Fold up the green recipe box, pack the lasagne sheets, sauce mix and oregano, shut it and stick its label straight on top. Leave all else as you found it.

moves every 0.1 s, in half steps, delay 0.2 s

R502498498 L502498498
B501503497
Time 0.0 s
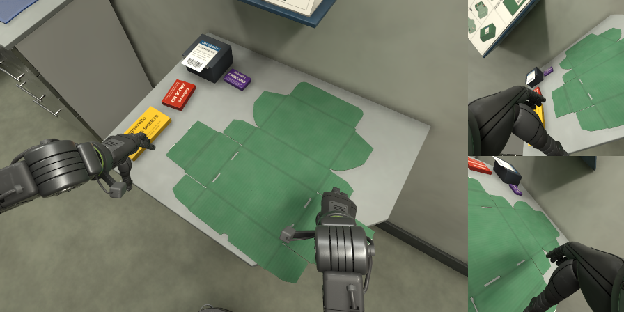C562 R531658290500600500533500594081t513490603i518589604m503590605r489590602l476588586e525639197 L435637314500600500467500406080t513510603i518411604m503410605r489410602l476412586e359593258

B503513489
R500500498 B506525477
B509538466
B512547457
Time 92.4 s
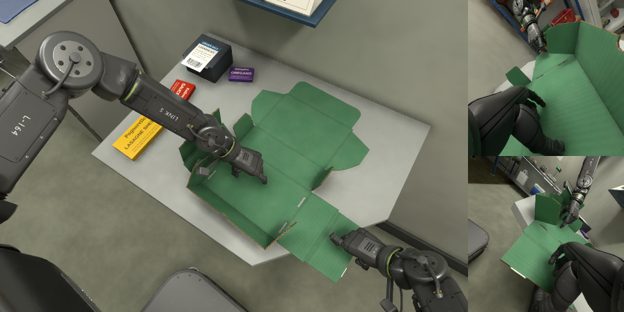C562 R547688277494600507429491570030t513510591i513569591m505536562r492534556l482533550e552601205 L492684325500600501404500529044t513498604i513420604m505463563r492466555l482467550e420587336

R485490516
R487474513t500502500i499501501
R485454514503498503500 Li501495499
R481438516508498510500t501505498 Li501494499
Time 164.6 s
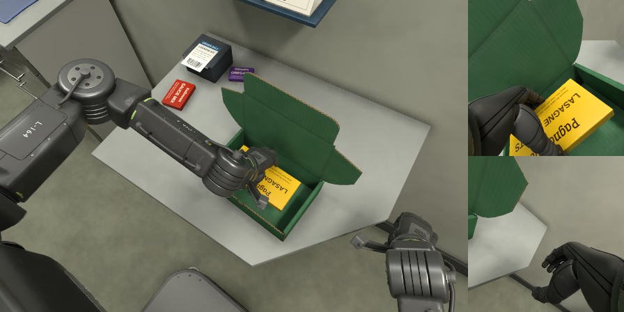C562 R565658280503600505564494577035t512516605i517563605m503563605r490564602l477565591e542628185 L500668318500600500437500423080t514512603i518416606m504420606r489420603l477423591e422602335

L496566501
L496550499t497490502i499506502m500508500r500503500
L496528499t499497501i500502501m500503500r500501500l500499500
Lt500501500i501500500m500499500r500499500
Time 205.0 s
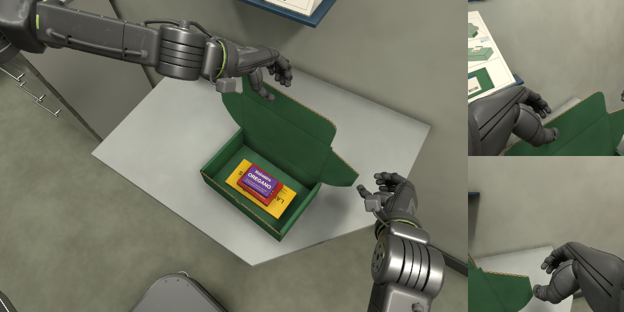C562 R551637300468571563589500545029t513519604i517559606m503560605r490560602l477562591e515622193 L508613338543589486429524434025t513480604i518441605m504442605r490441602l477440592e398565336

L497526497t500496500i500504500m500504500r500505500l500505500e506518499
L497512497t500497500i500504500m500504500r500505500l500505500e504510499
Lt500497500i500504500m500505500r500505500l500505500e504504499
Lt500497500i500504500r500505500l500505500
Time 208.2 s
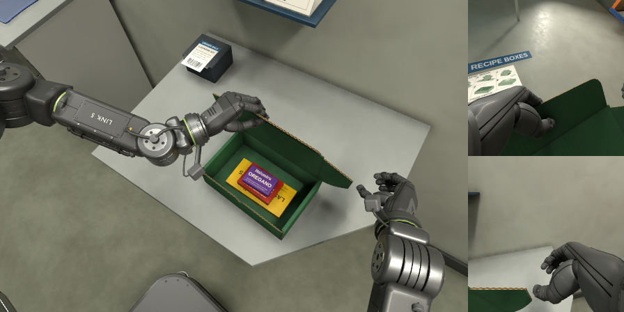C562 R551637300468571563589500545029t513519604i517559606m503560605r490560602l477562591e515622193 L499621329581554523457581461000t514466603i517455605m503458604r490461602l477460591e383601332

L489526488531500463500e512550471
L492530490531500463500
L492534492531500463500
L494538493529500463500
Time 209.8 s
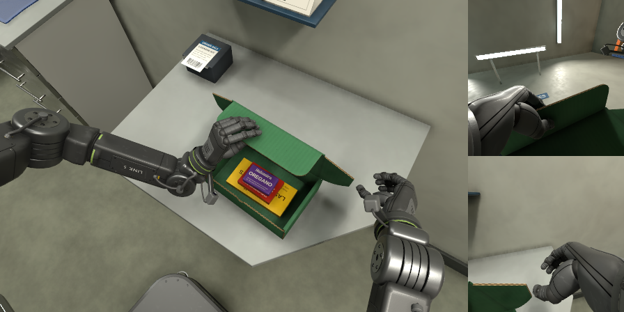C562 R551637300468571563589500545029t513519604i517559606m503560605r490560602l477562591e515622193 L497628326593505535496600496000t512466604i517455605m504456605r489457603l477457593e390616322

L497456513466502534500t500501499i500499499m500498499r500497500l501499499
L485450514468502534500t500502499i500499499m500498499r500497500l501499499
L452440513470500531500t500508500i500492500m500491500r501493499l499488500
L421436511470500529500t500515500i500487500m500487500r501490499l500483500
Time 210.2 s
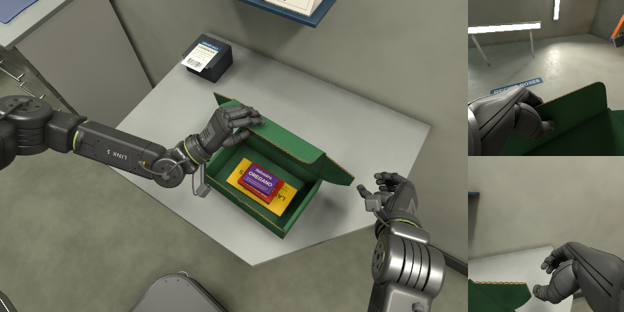C562 R551637300468571563589500545029t513519604i517559606m503560605r490560602l477562591e515622193 L498622329590530531476595477003t513469603i517452605m503453605r489454603l478456592e382610327

L410450520464498524500t500511501m500489501r500492499l500487500
L419472532461496519500r499491500l501493499
L432492544456492514500i500499501l499497499
L439502550455490512500e444456506
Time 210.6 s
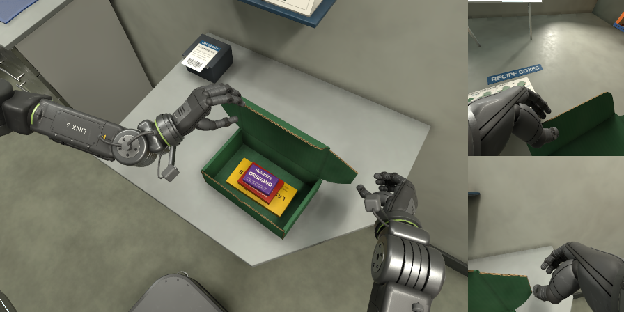C562 R551637300468571563589500545029t513519604i517559606m503560605r490560602l477562591e515622193 L484614332584549524463584459027t513481604i518440605m503441605r490444602l478440592e367600331

L445508555453488510500i500501500e450456505
L447510559455488510500e456456504
L454518559455488510500
L462526562455488512500
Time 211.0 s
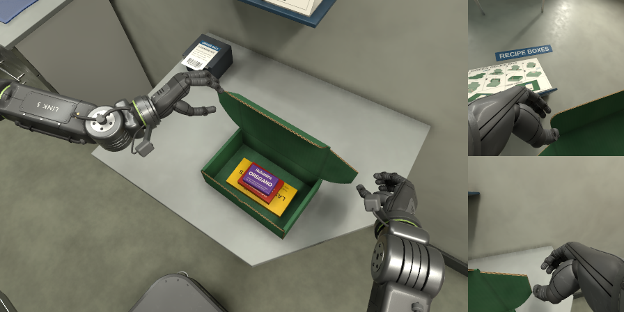C562 R551637300468571563589500545029t513519604i517559606m503560605r490560602l477562591e515622193 L475616341579559515461567437028t513481604i517441605m503441605r489440602l477439591e358593332

L475536563455488512500
L485542563455488512500
L491548561454488512500
L497550560454488512500
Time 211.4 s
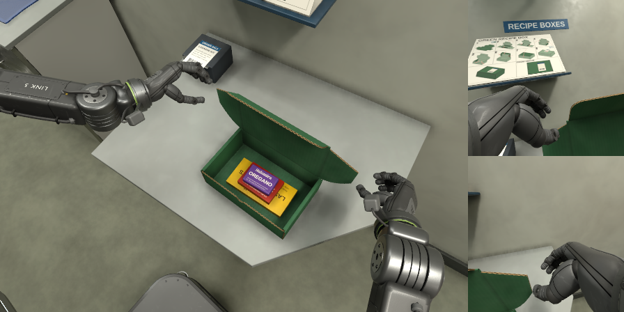C562 R551637300468571563589500545029t513519604i517559606m503560605r490560602l477562591e515622193 L470622351575566503463546419028t513481604i518441605m503441605r489440602l477438591e355589332

L499552560454486512500
L501552559455488512500
L501552559455488512500e543474517
L500548557457488509500e545470517
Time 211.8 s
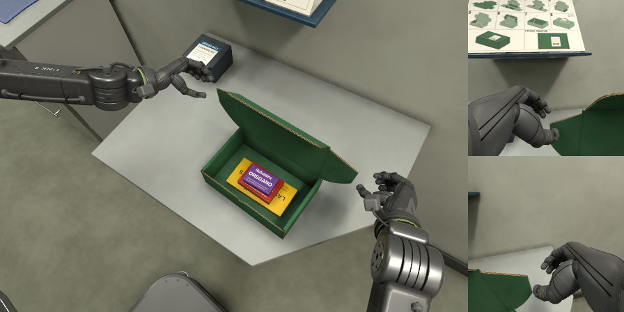C562 R551637300468571563589500545029t513519604i517559606m503560605r490560602l477562591e515622193 L469631361570570490466520408028t513481604i518441605m503441605r489440602l477438591e358587334

L499532541471490506500
hold
hold
hold
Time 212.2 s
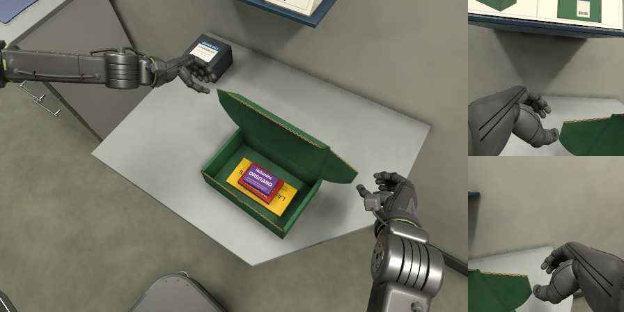C562 R551637300468571563589500545029t513519604i517559606m503560605r490560602l477562591e515622193 L470637368568570480471500404028t513481604i518441605m503441605r489440602l477438591e364583336

hold
L500500498
R492500510502498500500 L508500490
R476500530502492500500 L523500473
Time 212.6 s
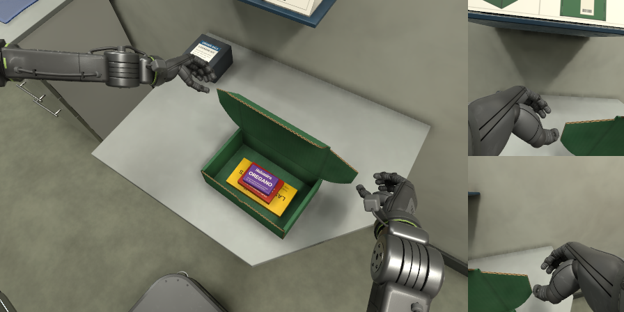C562 R551637300468571563589500545029t513519604i517559606m503560605r490560602l477562591e515622193 L469637368568570480471500404028t513481604i518441605m503441605r489440602l477438591e364583336

R459500546 L538498459500498500500
R448498550500494500500 L547498453
R448498544t500504501i500494500m500495500r500495500l500495500 L544498458t500496500i500504500m500505500r500505500l500506500
R460496531 L535498466
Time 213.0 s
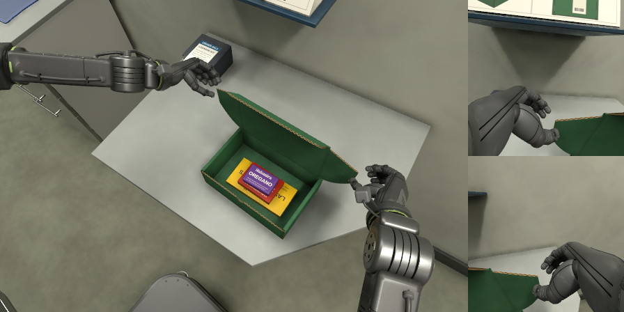C562 R546637306466570562588500548029t513519604i517559606m503560605r490560602l477562591e514623198 L475637363568571480472500404028t513481604i518441605m503441605r489440602l477438591e367585336

R473498518t500505500i500493500m500495500r500495500l500495500 L522498477t500496500i500504500m500506499r500505500l500506500
Rt500506500i500493500m500494500r500495500l500495500 L510498488t500497500i500504500m500506499r500505500l500505500
Rt500506500i500493500m500495500r500495500l500495500 Lt500497500i500504500m500505500r500505500l500505500
Rt500505500i500493500m500494500r500495500l500495500 Lt500497500i500504500m500504500r500506500l500504500
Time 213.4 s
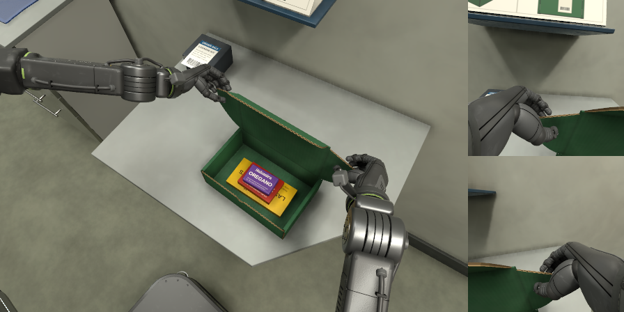C562 R540637311466571562587500549017t513524605i517552606m503554606r490554602l477556591e512625201 L479637359568570480472500404018t513477604i517445605m503447605r489446602l477445591e371587336

Rt500506500i500493500m500494500r500494500l501501500 Lt500497500i500504500m500504500r500506500l500504500
Rt500506500i500494500m500494500r500495500 Lt500496500i500504500m500505500r500506500l500504500
Rt500501499m500494499r500499500 Lt500496500i500504500r500500499l500504500
Rt500506498i500496499m500499499r500498499 Lt500496500i500505500m500505500l500505500
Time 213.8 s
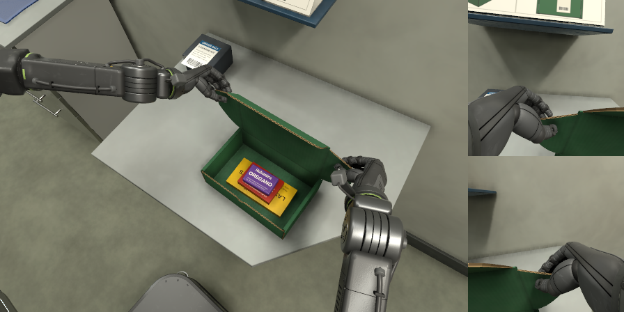C562 R540637310466571562587500549004t513529605i518544606m503547606r490549603l477554592e512625201 L480637359568570480472500404009t513473604i517450605m503453605r489452603l477451591e371587336

Rt501514495i500494498m500498498r500496498 Lt500501500i500505500m500504500
Rt502522492i499492496m500497498 Li500505500m500501500
Rt503523491i499491496m501495498 Lt500495499i500501499m500501499l500504500
R499498496i499490496 Lt501487496i500504498m500503498r501501500
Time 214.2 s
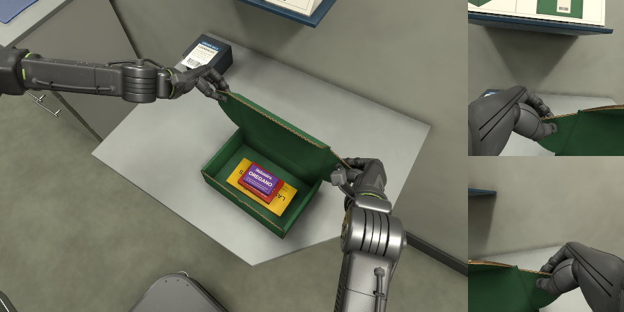C562 R540637311466571562587500549000t512530605i518541605m503545605r489549602l477555591e512625201 L480637359568570480472500404005t513473605i518456605m503456606r489450602l477455591e371587336

Ri499489495m501494497 Lt501487496
Rr501496498 Lt501491497m501505498
Lt501490497r500502499
Lt501488496i499504498m501506497
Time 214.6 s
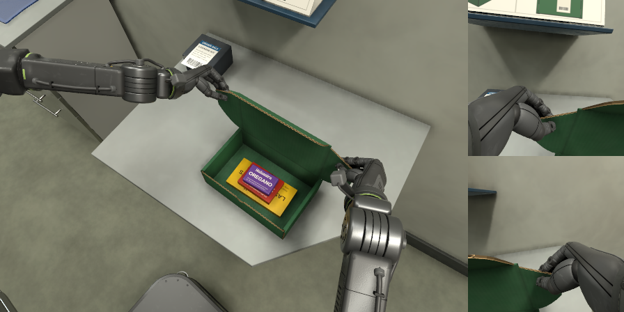C562 R540637310466571562587500549000t513531605i521540605m504545605r490548602l477555591e512625201 L480637359568570480472500404000t513469604i518458604m504455606r490450602l477459591e371587336

Lt502486495i499505498r500503499
R497498497500502500500 L497498497500498500500t502483493i499506497m500507496
R489498488505514503500 L495500485499486494500t502482493i500507497e497512497
R478500482511528504500i495489495m500495498r500498499 L490502474497472488500m500508496
R467500479516538507500 L488502462496462482500
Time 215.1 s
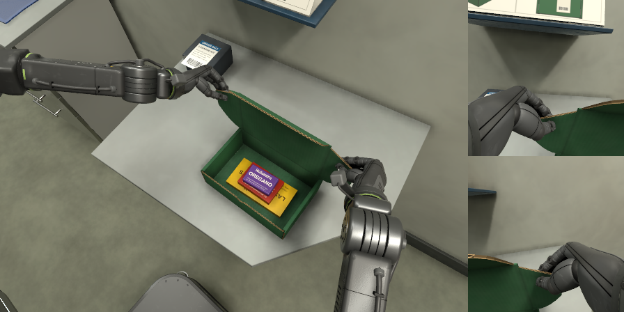C562 R540637310466570563588500547000t513531605i521540605m504545605r490548602l477555591e511625201 L480637359569570481474500404000t513468604i517458604m503455605r490451602l477459591e370588336

R459500480520542506500 L490502455496458480500
R452502488520544506500t504520491i495487494 L499502449497456478500t503483493
R446504496522544505500 L508502445499456478500
R440506505523544503500e389552524 L519504438501458475500i498510495m501510495r500503499
